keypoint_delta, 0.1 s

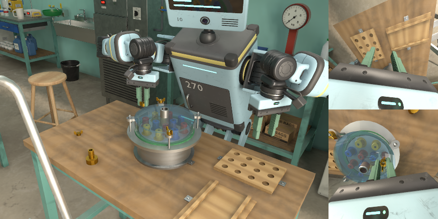R -74 450 993, 0 100 -1, -96 0 28, 17. L 302 429 741, -1 100 0, -94 -1 -35, 46. Base. Camera 1522, 1 43 90, 100 -1 0

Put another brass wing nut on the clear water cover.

R548500503494501510510501496 L500500500
